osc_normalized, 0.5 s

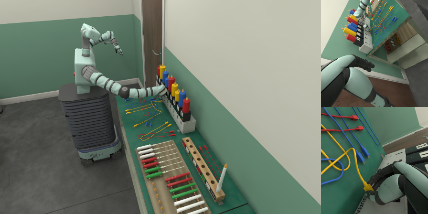R 626 -354 45, 28 0 -96, -1 100 0, 7, tips 13 29 104, 20 49 105, 5 49 105. L 378 331 239, 18 8 -98, -43 90 0, 81, tips 13 10 103, 18 -89 104, 3 -90 105. Base. Camera 164 -1746 1076, 25 76 -60, 95 -31 0

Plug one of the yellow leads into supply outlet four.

[0.020, -0.006, -0.001, 0.002, 0.005, 0.065, 1.00, -0.002, 0.046, -0.025, -0.006, -0.023, -0.012, -0.002, -0.020, -0.008, -0.002, 0.000, 0.001, 0.000, 0.000, 0.000, -1.00, 0.000, 0.000, 0.000, 0.000, 0.000, 0.000, 0.000, 0.000, 0.000, 0.000, 0.000, 0.000]
